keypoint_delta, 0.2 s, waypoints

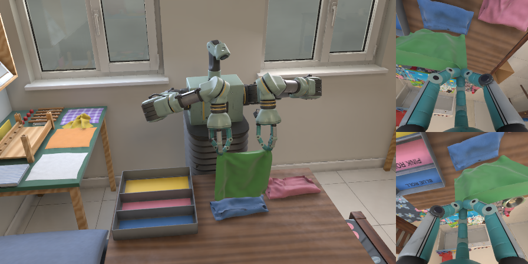R 75 664 1101, 5 96 -29, 81 -21 -55, 1, tips 0 -5 147, 8 5 146, -8 7 147. L 265 662 1127, 4 95 -29, 64 20 75, 1, tips 0 5 148, 8 -7 148, -7 -7 148. Base. Camera 973, -1 47 88, 100 2 0

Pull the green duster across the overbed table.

R505500501476505515523493483t500526482i471483476m530480474 L505501501503500503497498496t500485491i483512488m516512488 B500543500
